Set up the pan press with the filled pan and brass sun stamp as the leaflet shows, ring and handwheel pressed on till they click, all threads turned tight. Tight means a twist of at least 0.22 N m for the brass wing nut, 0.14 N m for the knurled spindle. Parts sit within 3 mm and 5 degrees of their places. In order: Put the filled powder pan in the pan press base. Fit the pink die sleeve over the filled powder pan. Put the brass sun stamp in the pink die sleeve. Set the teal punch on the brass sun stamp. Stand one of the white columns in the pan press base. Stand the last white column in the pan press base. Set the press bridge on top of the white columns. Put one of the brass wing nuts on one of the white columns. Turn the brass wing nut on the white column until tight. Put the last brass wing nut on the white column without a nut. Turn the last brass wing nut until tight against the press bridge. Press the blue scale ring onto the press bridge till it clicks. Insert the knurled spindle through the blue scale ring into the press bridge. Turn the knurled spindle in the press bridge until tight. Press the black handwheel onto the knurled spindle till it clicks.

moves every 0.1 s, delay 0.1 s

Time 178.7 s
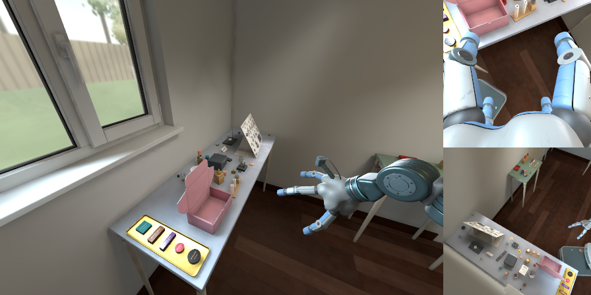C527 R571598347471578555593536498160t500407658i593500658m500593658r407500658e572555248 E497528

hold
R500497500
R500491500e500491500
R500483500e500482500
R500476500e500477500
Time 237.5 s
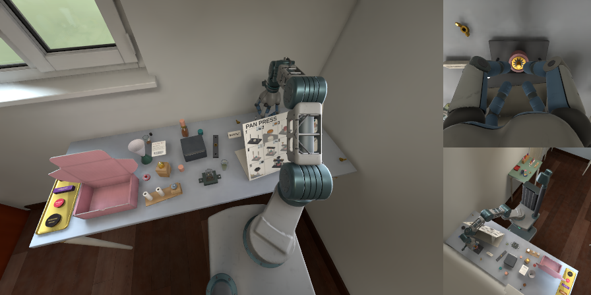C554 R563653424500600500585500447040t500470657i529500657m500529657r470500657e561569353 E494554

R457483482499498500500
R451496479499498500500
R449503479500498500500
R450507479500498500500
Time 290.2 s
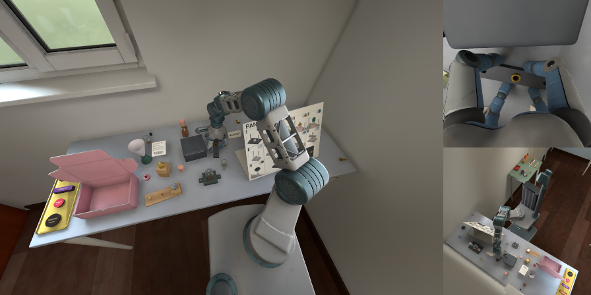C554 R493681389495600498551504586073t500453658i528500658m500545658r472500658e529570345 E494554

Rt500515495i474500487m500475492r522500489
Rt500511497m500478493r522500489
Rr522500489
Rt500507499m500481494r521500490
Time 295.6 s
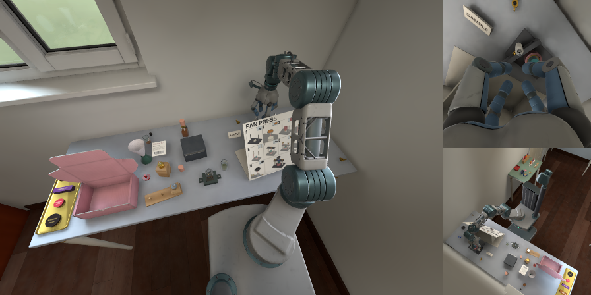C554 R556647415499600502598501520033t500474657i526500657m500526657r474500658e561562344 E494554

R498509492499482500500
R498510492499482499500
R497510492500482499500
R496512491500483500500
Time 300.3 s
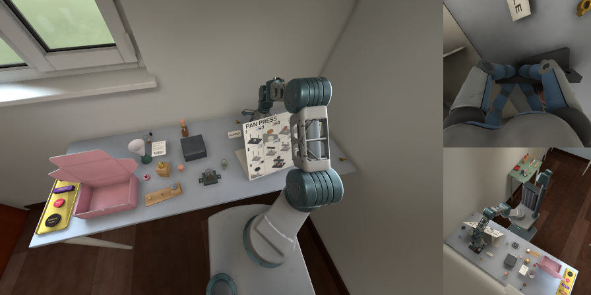C554 R555675407500600500576500565018t500481656i519500656m500518656r482500657e561569348 E494554

R503484500
R501479500
R499474500
R499471499
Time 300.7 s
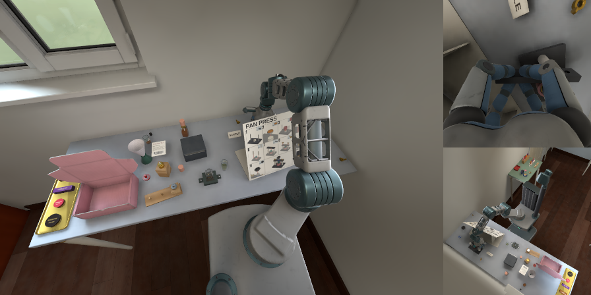C554 R556668407500600499576500565018t500482656i519500656m500518656r482500657e561566345 E494554

R500469500
R500468500
R500467500
R500467500
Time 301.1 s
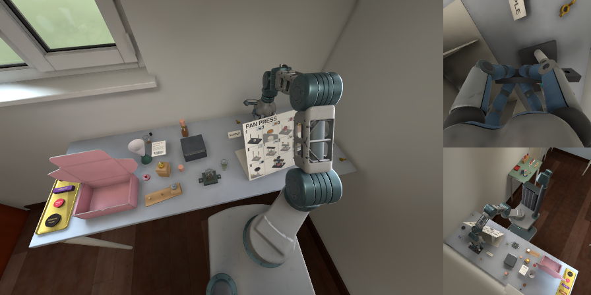C554 R556655407500600499576500565018t500482656i519500656m500518656r482500657e561561341 E494554

R500472500
R500478500
R500487500
hold
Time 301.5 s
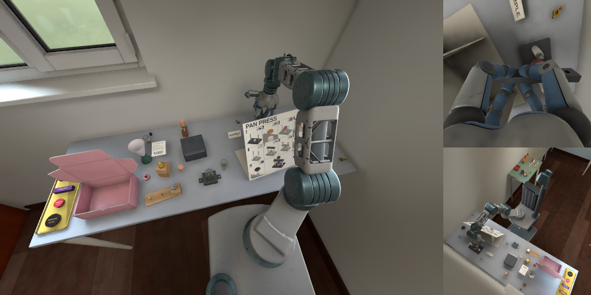C554 R556645407500600500576500565018t500482656i519500656m500518656r482500657e561559339 E494554

hold
hold
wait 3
R500499500t500524485i462499471r538499471
hold
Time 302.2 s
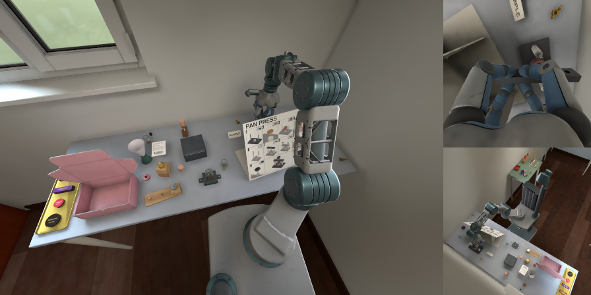C554 R556645407500600499576500565018t500481656i519500656m500518656r482500657e561559339 E494554

hold
hold
R493496500503503500500
R486494501504506501500
R476491502506510502500
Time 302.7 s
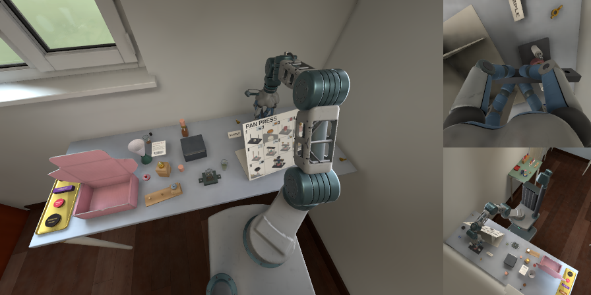C554 R554645407500600501578500563018t500481656i519500656m500518656r482500656e560558338 E494554

R469490503507514503500e493496491
R464492503508516504500
R464495502508517504500
R463502502508517505500
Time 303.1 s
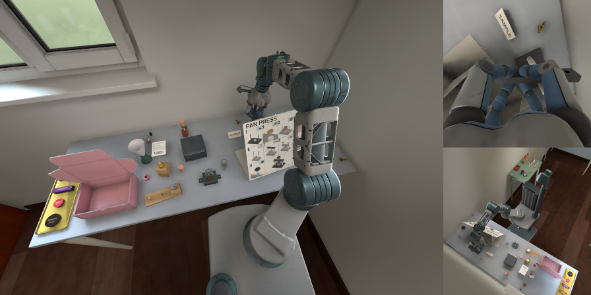C554 R541642409497599511589498546018t500481656i519500656m500518656r482500656e556556334 E494554

R463507503508517506500
R464512503508517506500
R465515503507517506500
R464518502507516507500
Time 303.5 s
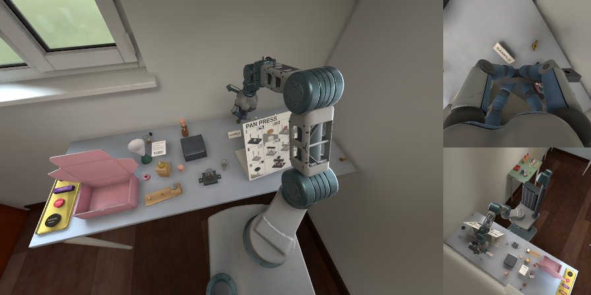C554 R525646411493597522597502522018t500481656i519500656m500518656r482500656e550555334 E494554

R465518503507516507500
R465517502507516508500i462499471r538499472
R464517503507516508500i462499471r538499472
R464518502507516508500i462499471r538499472
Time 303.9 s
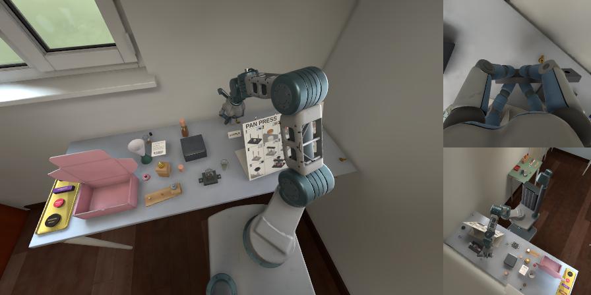C554 R510654413489594533599512499018t500481656i519500656m500518656r482500656e543557335 E494554

R465517502507516509500t500524486i462499471r538499472
R465518503507515510500i462499471r538499472
R466519503506515510500i462499470m500463472r538499471e477515506
R468523502506513509500i462499470r538499471
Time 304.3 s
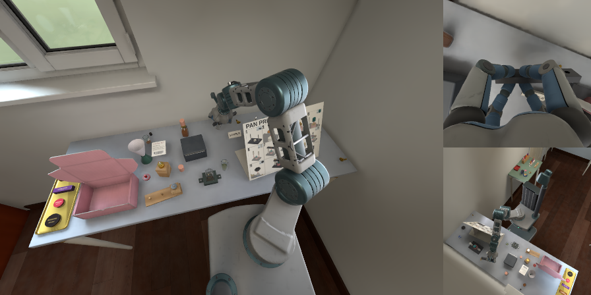C554 R495663415486588544594526478018t500481656i519500656m500518656r482500656e533562338 E494554

R473526501505511508500i462499471r538499472
R483525501503507505500i462499471r538499471
R493519501502504502500i462499471r538499471
R499510500i462499471r538499471
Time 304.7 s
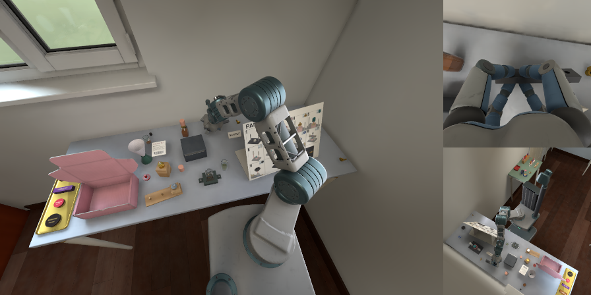C554 R485674416484585551587537467018t500482656i518500656m500518656r482500656e526568341 E494554

Ri462499471r538499471
Ri462499471r538498471
Ri462498471r538498471
Ri462498471r538498471
R501498500500500499500i462498471r538498471
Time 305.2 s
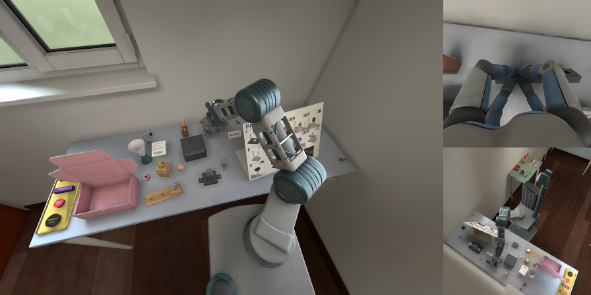C554 R485675416484584551587537467018t500482656i518500656m500518656r482500656e525569342 E494554

R501499500i462498471r538498471
R501502499500499498500i462498471r538498471
R501507499499498498500i462498471r538498471
R501507499i462498471r538498471
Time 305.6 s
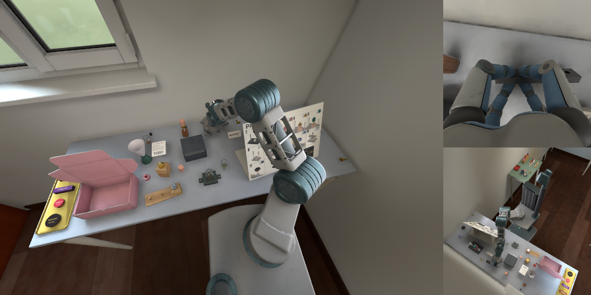C554 R485677416484585550588535468018t500482656i518500656m500518656r482500656e524570343 E494554

R501505500i462498471r538498471
R500501499i462498471r538498471
Ri462498471r538498471
Ri462498471r538498471
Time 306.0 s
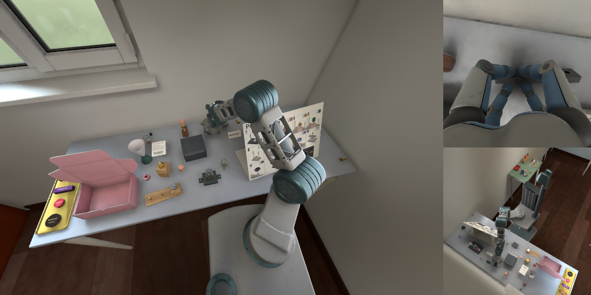C554 R485679416484585550588535468018t500482656i518500656m500518656r482500656e524571343 E494554

Ri462498471r538498471
Ri462498471r538498471
R500500500t500512494i479499488m500479488r521499488
Rt500499500i499500500m500501500r501500500
Rt500498500i502500500m500502500r498500500
Rt500496500i504500500m500504500r496500500
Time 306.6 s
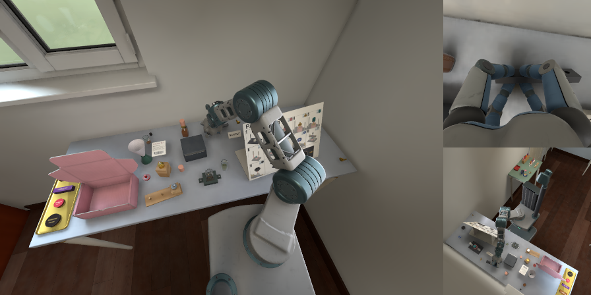C554 R485679416484585550588535468024t500479656i521500657m500522657r479500657e524571344 E494554

Rt500497499i504500499m500503499r496500499
hold
Rt500499500
Rm500501500
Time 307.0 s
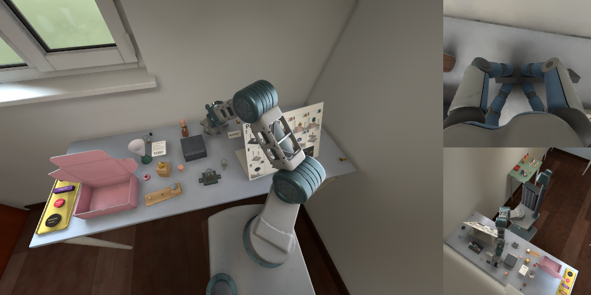C554 R485679416484585550588535468029t500476656i524500656m500524656r476500656e524571344 E494554

R501499499
R501497497
R502495496
R502495495
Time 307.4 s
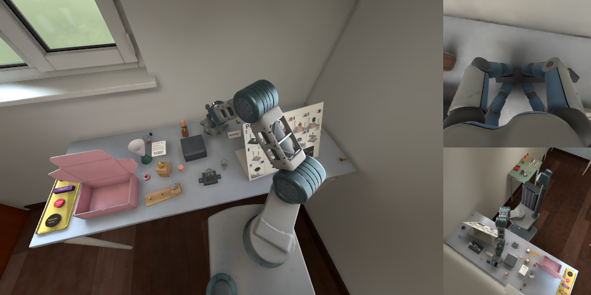C554 R486678415484585550588535468030t500476656i524500656m500525656r476500657e524570343 E494554

R502495496m500499500
R502495496
R502494495r501500500
R502492494m500498499
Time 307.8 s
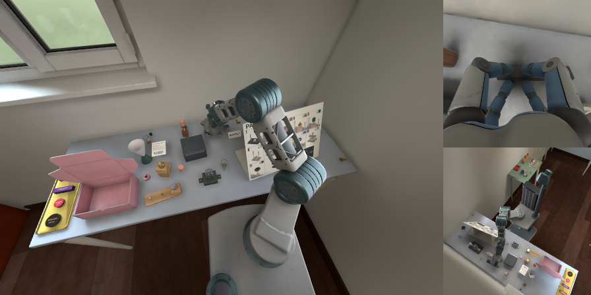C554 R487676413484585550588535468030t500476656i524500656m500525657r476500656e526568341 E494554

R502491493t500499501i501500501m500500499r498500501
R502490493t500498501i502500501m500502501
R502492495t500498501i502500501r497500501
R501496497m500502501
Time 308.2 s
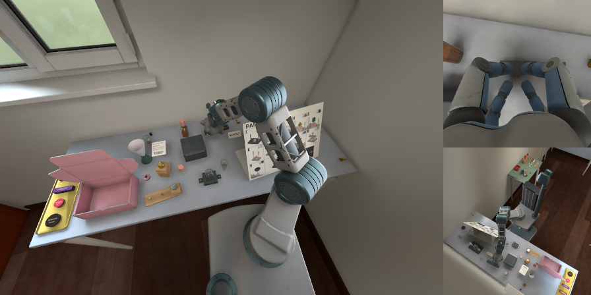C554 R487672411484585550588535468033t500474657i526500657m500526657r474500657e527565338 E494554

Rt500499500i502500500
Rt500499500m500501500
Ri501500500
R500498501499500500500t500493500i506500500m500507500r493500500
R501491502497500499500t500486500i513500500m500513500r486500500
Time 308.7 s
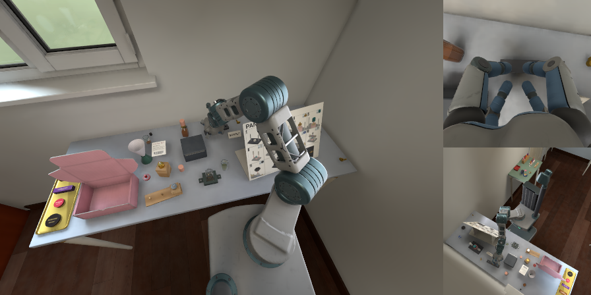C554 R487671411485586549588534468042t500469657i530500657m500530657r470500658e527565338 E494554

R503481505494500498500m500512500r488500500
R504467508490501497500
R505455511486501496500
R505448512483501495500
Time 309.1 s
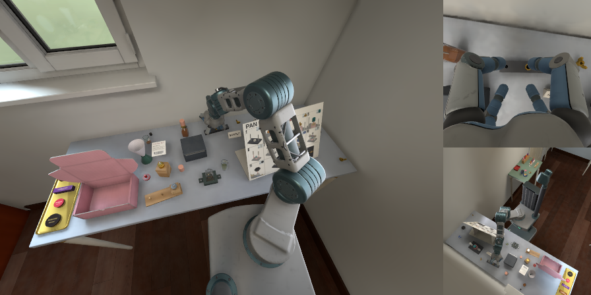C554 R489659413488592538589527463062t500459657i540500657m500540657r460500658e531560338 E494554

R506446513482501494500
R506445514482501494500
R506446514482501494500
R507455513483501494500
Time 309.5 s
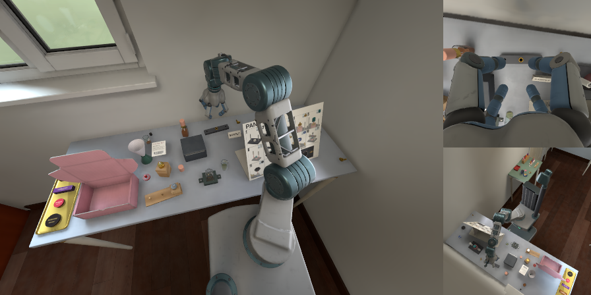C554 R492637418496599514590510457062t500459657i540500657m500540657r460500658e527561346 E494554

R506468511485501495500
R503490506491500497500
R501508502496500498500e495512508
R501510499e499507503
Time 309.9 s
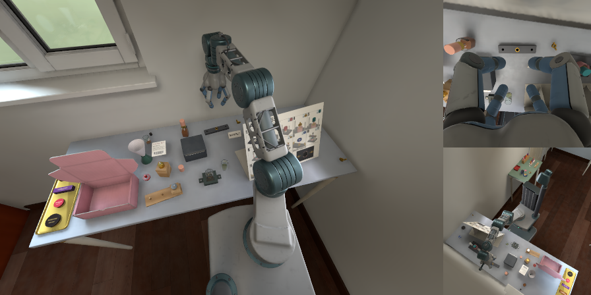C554 R494630420500600500590499456062t500459657i540500657m500540657r460500658e522568354 E494554

R500505500
hold
hold
hold
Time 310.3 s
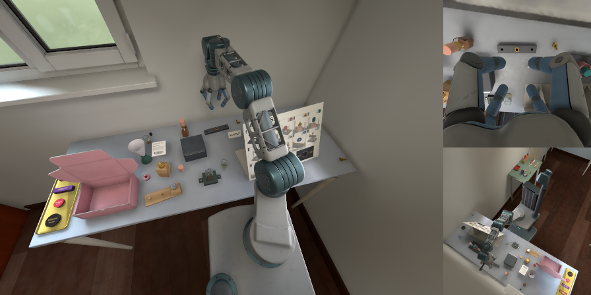C554 R494632420501600499590499456062t500459657i540500657m500540657r460500658e522569355 E494554

R501507500
R501516499
R501522499501500501500
R500524500
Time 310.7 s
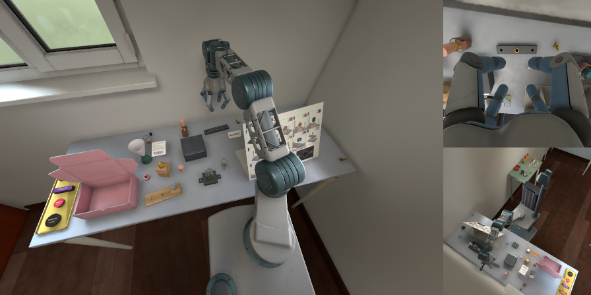C554 R494637420501600500590499456062t500459657i540500657m500540657r460500658e523569354 E494554

R500525500
R500526500
R500526500
R501526500500500500500
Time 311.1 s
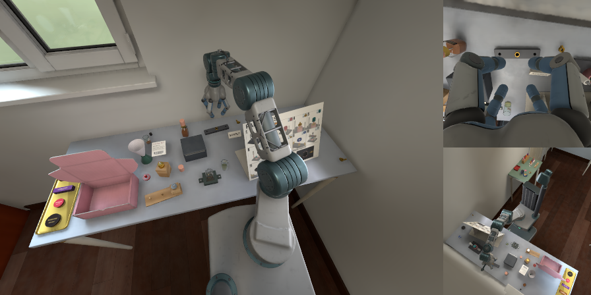C554 R494648420500600500590500456062t500459657i540500657m500540657r460500658e524571355 E494554

R500526500
R500526500
R500525500
R501526500
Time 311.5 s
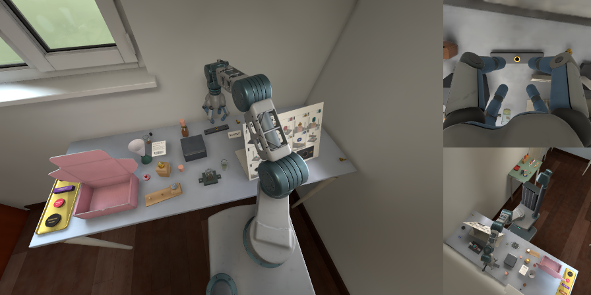C554 R494660420500600500590500456062t500459657i540500657m500540657r460500658e523574357 E494554

R500526500e500512505
R500526500
R501525500
R500525500
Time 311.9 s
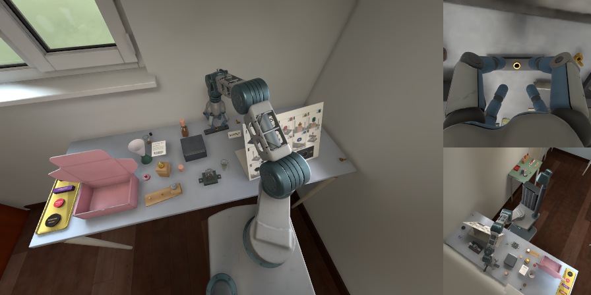C554 R494670420500600500590500456062t500459657i540500657m500540657r460500658e523579359 E494554

R500525500
R500524499
R500519499
R500513500
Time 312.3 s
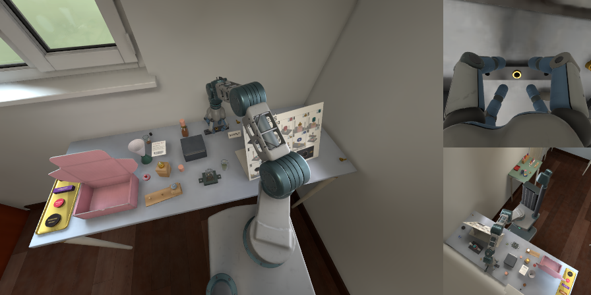C554 R494681420500600500590500456062t500459657i540500657m500540657r460500658e522583361 E494554

R500507500
hold
hold
hold
Rt500504500i496500500m500495500r505500500
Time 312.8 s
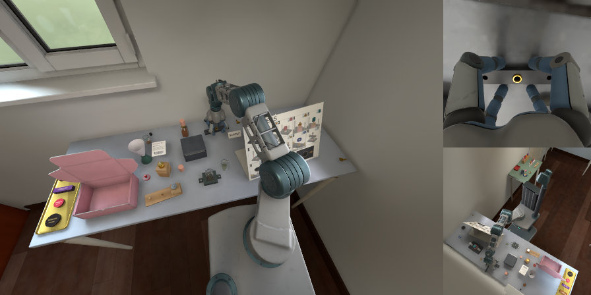C554 R494682420500600500590500456062t500459657i540500657m500540657r460500658e521584362 E494554

hold
Rt500504500r505500500
Rt500504500i496500500m500495500r505500500
Rt500504500r505500500
Rt500499500i496500500m500495500r505500500
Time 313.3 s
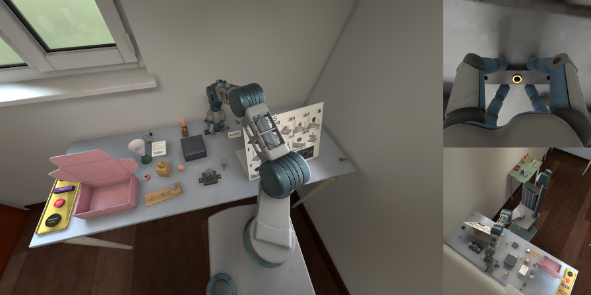C554 R494682420500600500590500456051t500464657i536500657m500534657r466500658e521584362 E494554

Rt500503499i495500499m500494498r507500498
Rt500514495i480500492m500481492r520500491
Rt500523490i468500484m500469484r532500483
Rt500524489i464500481m500466481r535500480
Rm500467482r534500481
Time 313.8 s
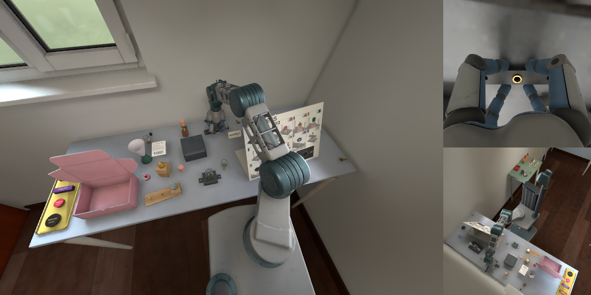C554 R494682420500600500590500456044t500467656i533500656m500530656r470500657e521584362 E494554

Ri466500482
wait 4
R500498500
hold
hold
R501488499
R504478497
R513470488500501500500
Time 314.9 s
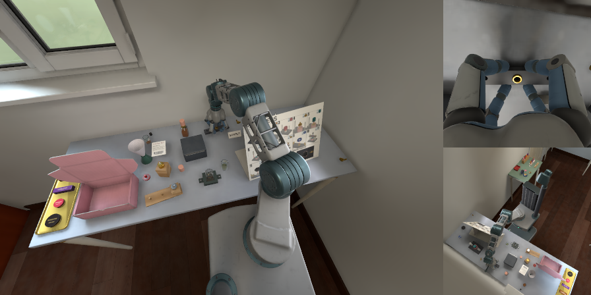C554 R495678419500600500590500456044t500467656i533500656m500530656r470500657e522581360 E494554

R524466478
R534467471500502500500e532467473
R539471469500502500500
R544475473499502500500
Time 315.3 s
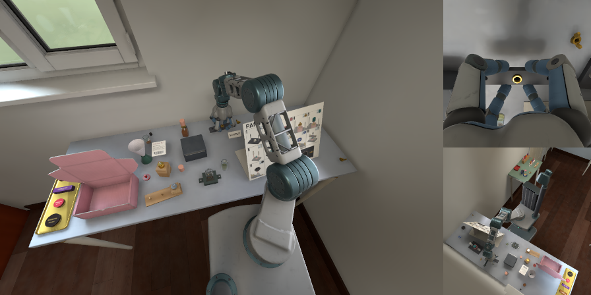C554 R507666409500600501589500454044t500467656i533500656m500530656r470500657e534568350 E494554

R548475480499502500500
R552477488499502500500
R554479495499502500500
R554481502499502500500
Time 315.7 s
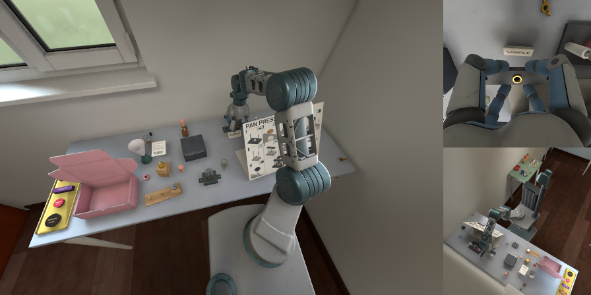C554 R528656403500600500587500451044t500467656i533500656m500530656r470500657e548559341 E494554

R553482508500502500500
R552482515500502500500
R550481522500502499500
R544482530500502499500
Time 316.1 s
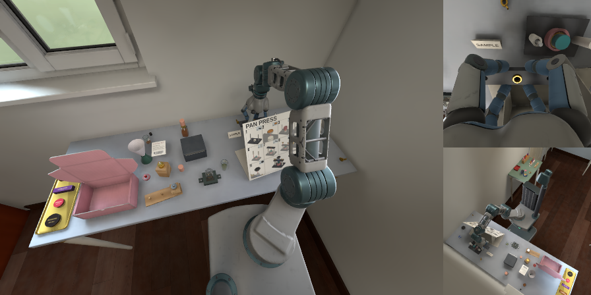C554 R550649408500600500586500449044t500467656i533500656m500530656r470500657e558559341 E494554

R538483536500502500500e513518524
R532490538500502500500i466499482r534499482e511525528
R528498534500502499500t500522491i466499482r534499482
R516508522i466499481m501467482r534499481
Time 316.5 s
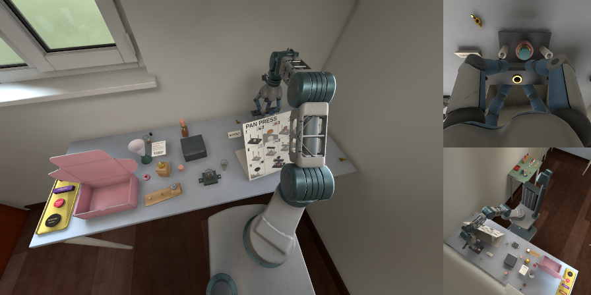C554 R566646423500600499584499446044t500467656i533500656m500530656r470500657e562569352 E494554

R505513509i466499481m501467482r534499481
R500509501i466499481m501467482r534499481
R499502499501500500500i466499482m501467482r534499481
Ri466499482m501467482r534499481
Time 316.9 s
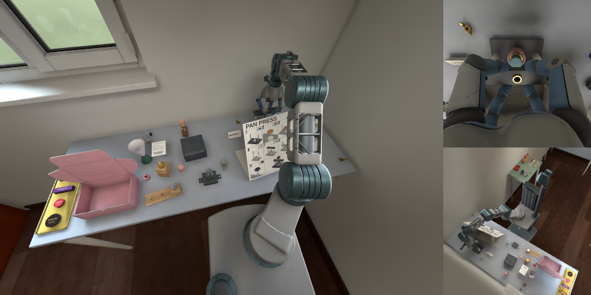C554 R566650425500600499584499446044t500467656i532500656m500530656r470500657e563571354 E494554

Ri466498482m501467482r534498481
R500498500i466498482m501467483r534498482
Ri466498482m501467483r534498482
Ri466498481m501467482r534498481
R500499500i466498481m501467482r534498481
Ri466498482m501467482r534498481
Ri466498482m501467482r534498481
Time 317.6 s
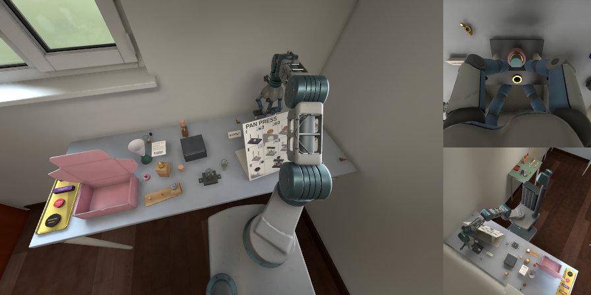C554 R566650425500600500584499446044t500467656i532500656m500530656r470500657e563571354 E494554

Ri466498481m501467482r534498481
Ri466498481m501467482r534498481
Ri466498481m501467482r534498481
R500500499i466498482m501467482r534498481
R499504498501501500500i466498482m501467482r534498481
R499507498i466498481m501467482r534498481
R500506499500501501500i466498481m501467482r534498481
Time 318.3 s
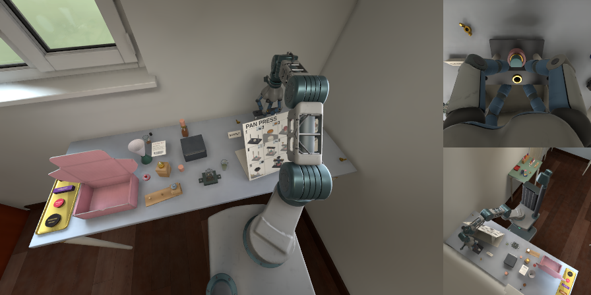C554 R566652424500600500584500446044t500467656i533500656m500530656r470500657e563571354 E494554

R500506500i466498481m501467482r534498481
R500505500i466498482m501467482r534498481
R500508499i466498482m501467482r534498481
R500512500i466498481m501467482r534498481
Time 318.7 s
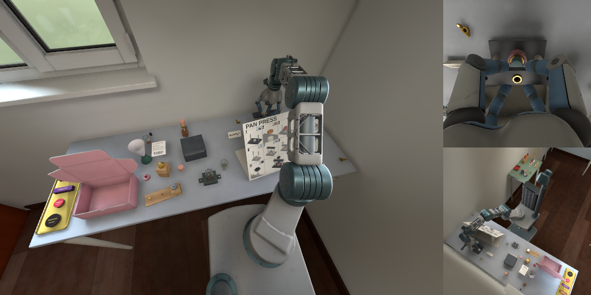C554 R566655424500600500584500445044t500467656i533500656m500530656r470500657e563572355 E494554

R500514500i466498481m501467482r534498481
R500511500i466498482m501467482r534498481
R500508499t500521491i465498481m501467482r534498481
Ri465498482m501467482r533498482
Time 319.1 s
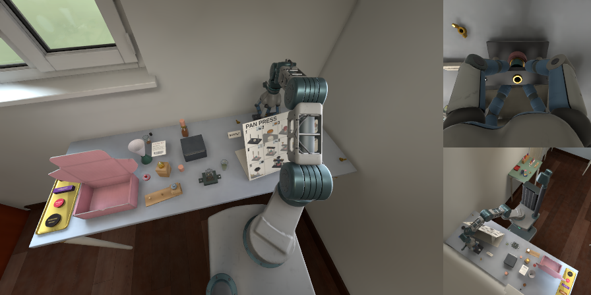C554 R566659425499600500584501445044t500468656i533500656m500530656r470500656e564574356 E494554

Ri466498481m502467482r533498482
R499506499500500498500i466498481m502467482r533498482
Ri466498481m502467482r533497482
Ri466497481m502467482r533497481
